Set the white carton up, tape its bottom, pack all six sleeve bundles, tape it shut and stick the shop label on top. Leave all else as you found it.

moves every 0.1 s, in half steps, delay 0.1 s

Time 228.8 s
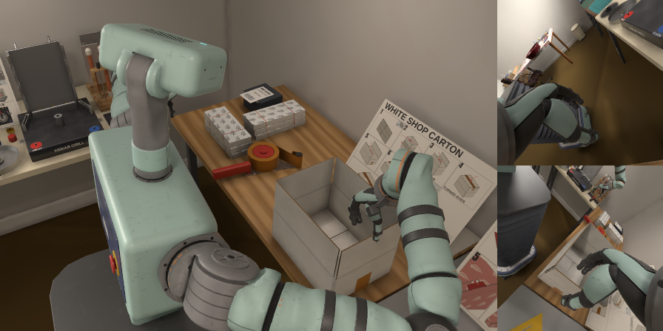C540 R553679408508598481463521590053t513506604i518572605m504572605e551653329 L427720577506600506570491571053t512494604i518428605m503428605e415639534

B494526432
B494526431
B494525435
B494522442
B495518452
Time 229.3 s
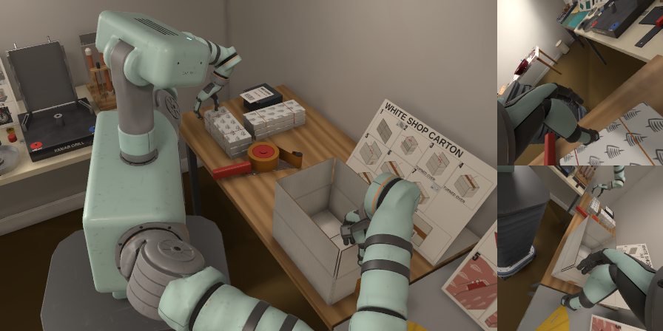C540 R544679394502598479487521597053t513506604i518572605m504572605e522653316 L464721589507600504585491552053t512494604i518428605m503428605e441639548

B496513466
B498507482
hold
hold
hold
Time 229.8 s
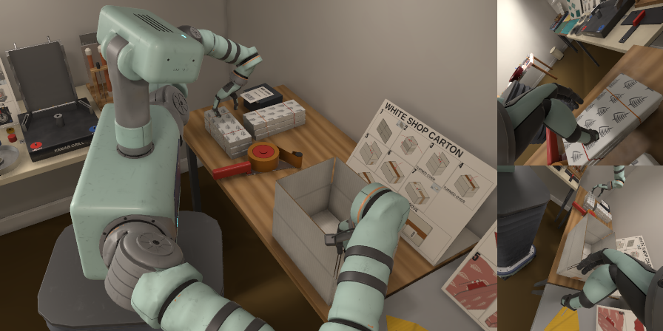C540 R542679390501598479493521598053t513506604i518572605m504572605e514653314 L474720589508600504588491546053t512494604i518428605m503428605e448639551

hold
hold
hold
hold
hold
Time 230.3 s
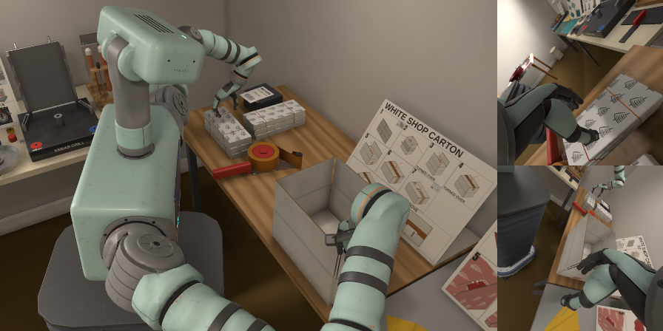C540 R541679390501598479493521598053t513506604i518572605m504572605e514653314 L473721590508600504588491546053t512494604i518428605m503428605e448639551

hold
L498518498t500505500i500495500m500495500
L496540498t500511500i500489500m500489500
L496552498t500515499i500485499m500484500
L498556498t501517496i500483496m500482497
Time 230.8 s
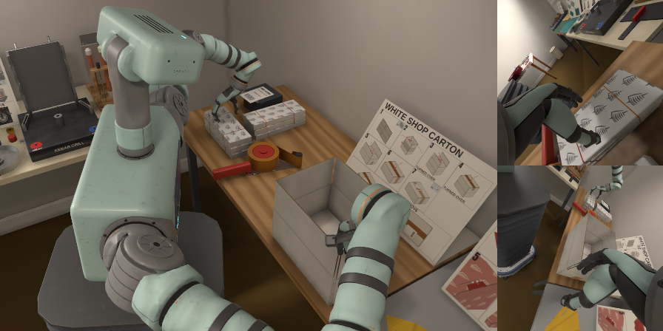C540 R541679390501598479493521598053t513506604i518572605m504572605e514653314 L473729590508600504588491546073t512503604i518418605m503418605e450644552

L498544498t501516494i500485494m500484495
L498524498t500511495i500490495
L498508496
hold
hold
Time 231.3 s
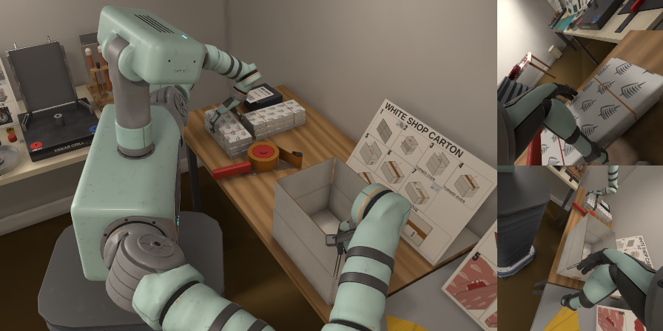C540 R541679390501598479493521598053t513506604i518572605m504572605e514653314 L473736590508600504588491546081t513518599i518403599m503402601e452650551

hold
Lt500498501i500502501m500503502
Lt500493505i500507505m500508505
Lt500489506i500510506m500512505
Li500512505m500513503
Lt500489503i499513503m500512501
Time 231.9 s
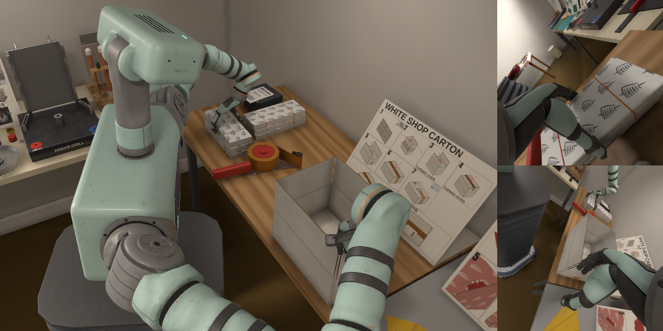C540 R541679390501598479493521598053t513506604i518572605m504572605e514653314 L473736590508600504588491546081t512512603i518410604m503413605e452649551

Lt500490503i499505502m500499500
Lt500478504i499508502m500501500
Lt501468504i500514503m500505501
Lt501470504i500518504
Lt501469503i500520504m500507500
Li499519504
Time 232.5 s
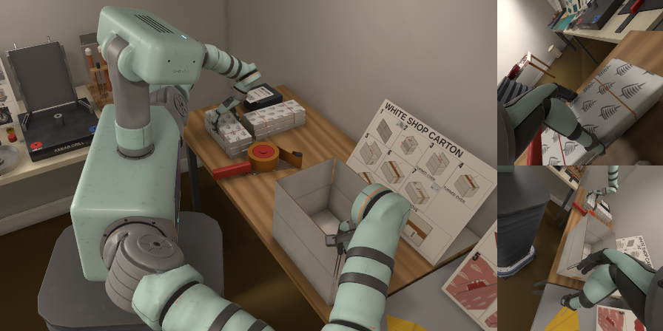C540 R541679390501598479493521598053t513506604i518572605m504572605e514653314 L473735590508600504588491546081t512511603i518413605m503417605e452649551

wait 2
L500496498
L500490498
L501462494
L506434483
L519422455
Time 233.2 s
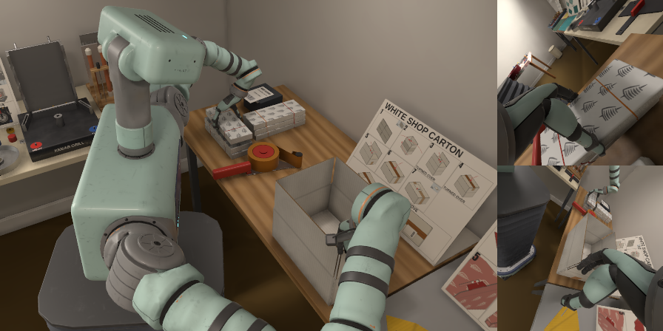C540 R542679390501598479493521598053t513506604i518572605m504572605e514653314 L474729588508600504588491546081t512510603i518413605m503416605e450643552

L534422428500498498500
L545430406500498498500
L552436397500498498500t502469504i499516503m500505501
L554440397
L554442395500500498500
